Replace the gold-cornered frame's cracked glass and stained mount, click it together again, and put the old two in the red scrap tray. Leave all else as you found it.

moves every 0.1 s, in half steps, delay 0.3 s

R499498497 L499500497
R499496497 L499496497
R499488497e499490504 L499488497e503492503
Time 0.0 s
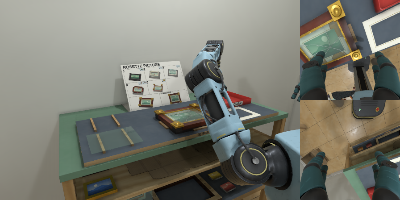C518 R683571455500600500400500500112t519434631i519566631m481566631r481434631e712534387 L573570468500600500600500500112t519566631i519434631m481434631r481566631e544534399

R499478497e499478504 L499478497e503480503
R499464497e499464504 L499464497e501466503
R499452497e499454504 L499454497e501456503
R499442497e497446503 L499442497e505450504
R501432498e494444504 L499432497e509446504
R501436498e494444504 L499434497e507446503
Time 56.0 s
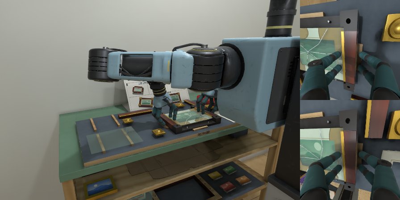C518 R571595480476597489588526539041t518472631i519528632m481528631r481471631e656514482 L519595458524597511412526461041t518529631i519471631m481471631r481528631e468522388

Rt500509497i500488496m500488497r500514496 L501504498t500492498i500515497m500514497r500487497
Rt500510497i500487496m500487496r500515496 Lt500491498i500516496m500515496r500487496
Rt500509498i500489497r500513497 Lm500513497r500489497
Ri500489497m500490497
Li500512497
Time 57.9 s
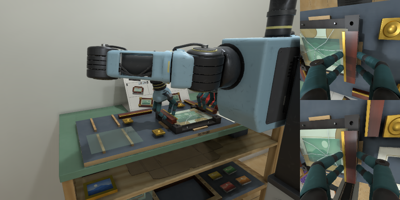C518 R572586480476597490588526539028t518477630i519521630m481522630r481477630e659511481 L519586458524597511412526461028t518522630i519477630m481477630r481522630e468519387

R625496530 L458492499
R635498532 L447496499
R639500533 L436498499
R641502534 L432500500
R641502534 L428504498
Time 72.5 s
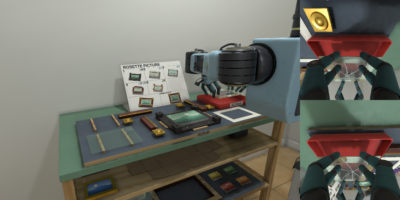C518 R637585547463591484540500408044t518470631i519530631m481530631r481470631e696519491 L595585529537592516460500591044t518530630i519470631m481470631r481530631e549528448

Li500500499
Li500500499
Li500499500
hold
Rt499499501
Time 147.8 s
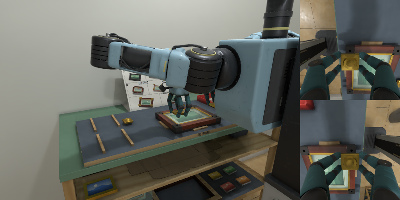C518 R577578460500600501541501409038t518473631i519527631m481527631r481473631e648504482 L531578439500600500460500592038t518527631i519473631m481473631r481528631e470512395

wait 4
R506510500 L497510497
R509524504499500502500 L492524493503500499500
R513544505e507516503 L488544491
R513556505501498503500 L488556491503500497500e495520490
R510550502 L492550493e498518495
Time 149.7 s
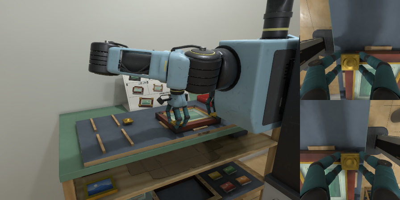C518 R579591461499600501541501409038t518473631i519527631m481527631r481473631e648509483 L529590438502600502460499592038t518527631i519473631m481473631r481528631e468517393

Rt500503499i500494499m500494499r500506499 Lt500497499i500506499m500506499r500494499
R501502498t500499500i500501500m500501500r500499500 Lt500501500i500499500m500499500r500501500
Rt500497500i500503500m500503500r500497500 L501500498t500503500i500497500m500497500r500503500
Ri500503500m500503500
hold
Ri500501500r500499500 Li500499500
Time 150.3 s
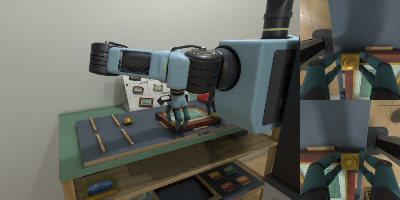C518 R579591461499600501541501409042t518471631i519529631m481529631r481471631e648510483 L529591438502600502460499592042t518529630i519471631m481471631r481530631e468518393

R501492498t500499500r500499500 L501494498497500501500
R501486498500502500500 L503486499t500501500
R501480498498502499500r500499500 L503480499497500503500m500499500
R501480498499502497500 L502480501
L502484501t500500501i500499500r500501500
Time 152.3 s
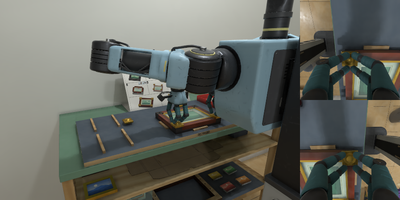C518 R579588461500600500540500408015t518483630i519515630m481514630r481486630e648508483 L529588439500600500460500592005t518512629i519491628m481492628r481510628e469516394

R501516498 L503514499
R501518498 L501518498
R501522498m500501500 L501522498
R500526500 L501526498i500499501
R500526500i500501501m500502501 L500526500t500498500i500502500m500502500r500497500
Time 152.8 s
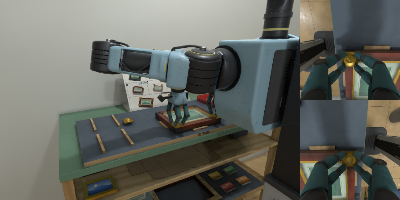C518 R579589461500600500540500408019t518482631i519517631m481517631r481483631e648509483 L529589439500600500460500592019t518518631i519483630m481483630r481518631e469517395

L500526500t500495499i500507498m500507498r500491498
Lt500490497i500513496m500513496r500485495
Rm500503502r500499501 Lt500488496i500516494m500516494r500482493
Ri500502502 Lr500484494
Ri500501501m500502501r500500501 Lt500497500i500502500m500504500r500498500
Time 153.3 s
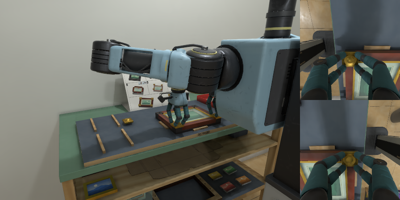C518 R579589461500600501540501408019t518482631i519517630m481517630r481482631e648509483 L529589439499600502460498591013t518517630i519487629m481487629r481517630e469517395

Rt500504499i500495499m500496499r500505499 L500520500496498499500t500504502i500497502m500499501r500501502
Rt500507498i500490497m500491497r500511497
Lt500505502i500495502m500497502r500502502
Rt500508498i500489497m500490497r500512496 Lt500506503i500493503m500496503r500504503
R503514497t500503499i500495498m500497499r500508498 L499512502t500508503i500492503m500494503r500505503
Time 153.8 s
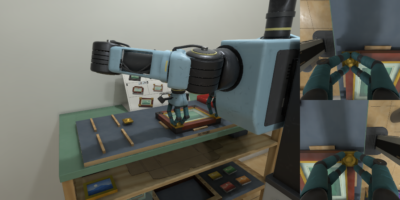C518 R579589461500600501540501408018t518482630i519517630m481515630r481483630e648509483 L529590438500600501460499591001t519510628i519493627m481491627r481511627e469517395

R503498497t500495501i500507501m500508501r500493501 L497500501t500515504i500485504m500486504r500513504
R493482512t500485502i500520503m500521503r500478504 L485482507t500522504i500477504m500478504r500521504
R476464540t500482502i500524503m500524503r500474503 L459464519t500523503i500476503m500476503r500523503
R456458571t500485501r500481502 L430460531t500517501i500483501m500482501r500517501
R444470592t500493500e467494502 L406470539t500507500m500491500r500508500e485488456
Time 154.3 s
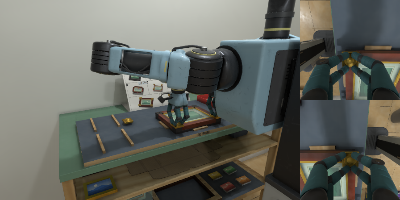C518 R579589462500600501540501409020t518480630i519516629m481516629r481484629e648509483 L528589439500600500459500591022t519520630i519482630m481482630r481519630e469517394

R434486606i500504500e453502506 L392486547t500501500i500497500e489496462
R431496613m500502500 L384496552m500499500e492498471
R430500617 L381500553
R430502617 L381502553
R432500618 L381500553
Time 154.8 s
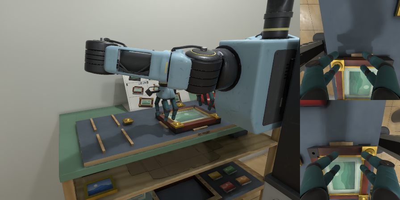C518 R567583480501600499540499408053t518465631i519534631m481534631r481466631e641509483 L509583447501600500459501591053t519535631i519466631m481466631r481534631e466516386

R433500616 L381500553
R433504614 L384504552
R435512610 L392512549
R447522589 L412522539
R466532556 L445532526e507508526
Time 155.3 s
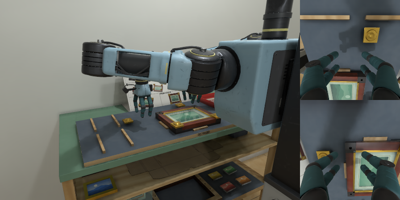C518 R552584505501600498540498408053t518465631i519534631m481534631r481466631e624515483 L484584459501600499459501591053t519535631i519466631m481466631r481534631e466517386

R486532527 L474530512
hold
L503508499
R503502499
hold
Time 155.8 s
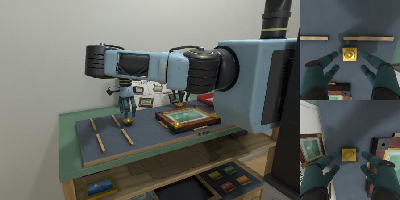C518 R545589518500600499540499408053t518465631i519534631m481534631r481466631e610522478 L472589464500600499459501591053t519535631i519466631m481466631r481534631e467519389

hold
hold
hold
hold
hold
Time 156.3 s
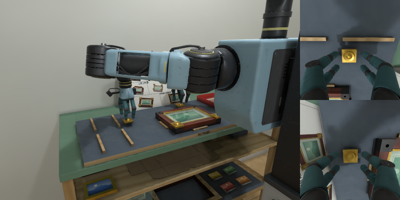C518 R544589518500600500540500408053t518465631i519534631m481534631r481466631e609522478 L472590465500600500459500591053t519535631i519466631m481466631r481534631e467519389

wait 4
R503508497 L503508499
R504518495 L501516496
R504530495 L502528494
R504536495 L502534494
R503534497 L502534494
R503528497 L501528496
hold
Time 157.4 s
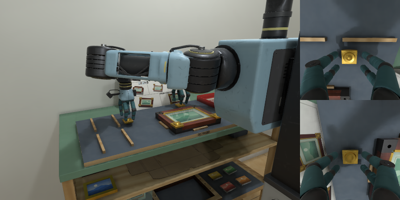C518 R545594517500600500540500408053t518465631i519534631m481534631r481466631e609524478 L472594464500600500459500591053t519535631i519466631m481466631r481534631e467521390

R505508498 L503506499
hold
Rt500506500i500494500m500494500r500506500 Lt500494500i500506500m500506500r500494500
Rt500501500i500498500m500498500r500502500 Lt500498500i500502500m500502500r500498500
Rt500506499i500490498m500490498r500510498 Lt500493498i500511498m500511498r500489498
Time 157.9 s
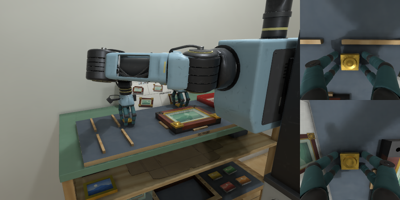C518 R545597517500600500540500408053t518465631i519534631m481534631r481466631e609526478 L472597464500600500459500591053t519535631i519466631m481466631r481534631e467522390

Rt500505500i500495500m500495500r500505500 Lt500494500i500505500m500505500r500495500
Ri500495500r500505500 Lt500495500i500505500m500505500r500495500
Rt500501500r500503500 Lt500498500i500505500m500505500r500495500
Rt500506498i500488497m500488497r500513497 Lt500492498i500515497m500514497r500486497
Rt500512497i500479494m500479494r500521494 L503500499t500486496i500523493m500523493r500478493
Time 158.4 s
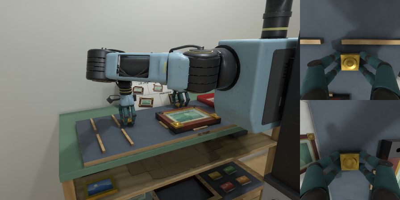C518 R545598517500600500540500408041t518471631i519528631m481529631r481471631e609526478 L472597464500600500459500591041t519529631i519471631m481471631r481529631e467522390

Rt500515496i500477492m500476492r500524492 Lt500485495i500524492m500524492r500477492
Lt500486496i500523492
Ri500478493
Lr500478493
Rt500513497
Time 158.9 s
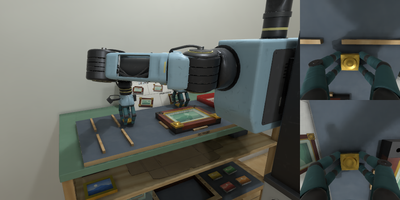C518 R545598517500600500540500408038t518472630i519527631m481527631r481473631e609526478 L472598464500600500459500591038t519527630i519473631m481473631r481527631e467522390

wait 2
R503490497 L503482499
R503478497 L504460500
R503454497 L516428504
R507434494 L537408510
R518424481 L573420521e513468528
R533428463 L605446533e522472549
R549444444 L627470542e531476565
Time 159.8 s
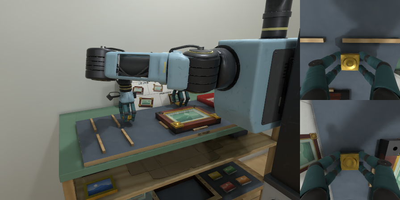C518 R544591517500600500540500408038t518472630i519527631m481527631r481473631e610523478 L474588465500600500459500591038t519527630i519473631m481473631r481527631e467519389

R560462431 L637480544
R563474425 L637482544
R559480428e572468508 L630484541
R547486443 L606488532
R532490461 L577490523
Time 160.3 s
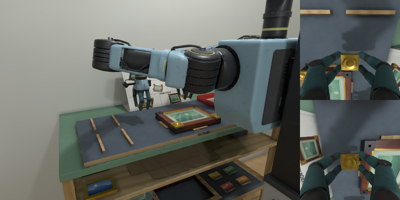C518 R552581508500600501540501408038t518472630i519527631m481527631r481473631e626513483 L495580472499600500459500591038t519527630i519473631m481473631r481527631e473514402

R517494477 L545494511
hold
hold
R501500496
hold
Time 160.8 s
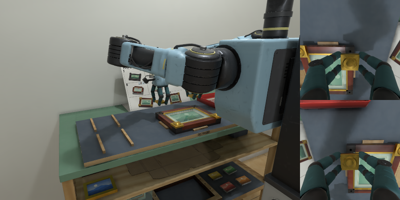C518 R560578499500600500540500408038t518472630i519527631m481527631r481473631e634509483 L514578478499600499459500591038t519527630i519473631m481473631r481527631e479514411

R503500499
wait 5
R499498497
hold
hold
hold
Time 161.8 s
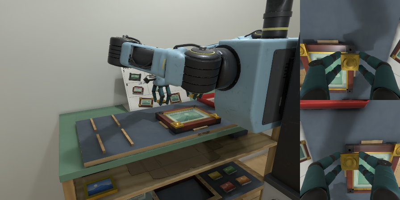C518 R560578499500600500540500408038t518472630i519527631m481527631r481473631e634509483 L514578478500600500459500591038t519527630i519473631m481473631r481527631e479514411

hold
R506510500 L497510497
R510524502499500502500 L491524495501500498500
R511544504 L488544493501500496500
R511554504499502502500 L486556492e493522495
R508550501 L491552495
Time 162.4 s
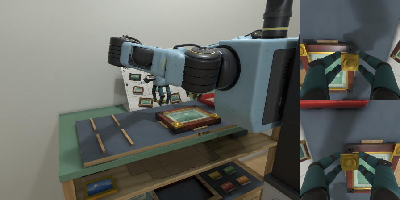C518 R560580499500600500540500408038t518472630i519527631m481527631r481473631e634510484 L513580478500600500459500591038t519527630i519473631m481473631r481527631e479514410

R506536500 L495538496
R503524499 L499524497
R503516497 L501516498
hold
R501504498
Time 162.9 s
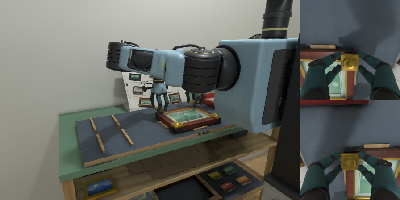C518 R562589500499600499539500408038t518472630i519527631m481527631r481473631e635514484 L511589477502600500459501591038t519527630i519473631m481473631r481527631e478518410

L501500498
hold
hold
R501502498 L501502498
R501504498t500510498i500483495m500483495r500517495 L501504498t500490498i500518495m500518495r500483496
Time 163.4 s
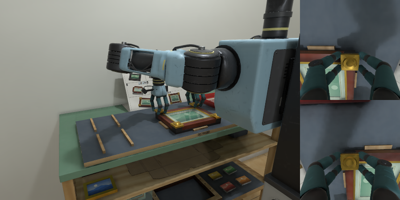C518 R562591500499600499539500408038t518472630i519527631m481527631r481473631e635515484 L511591477501600500459500591038t519527630i519473631m481473631r481527631e478519410

Rt500503500i500494499m500494499r500506499 L501504498t500497500i500506499m500506499r500494499
Rt500499500i500501500m500501500r500499500 Lt500501500i500499500m500499500r500501500
Rt500497500i500503500m500503500r500497500 Lt500503500i500497500m500497500r500503500
Rr500498500 Li500497500m500497500
Rt500499500
R501498498
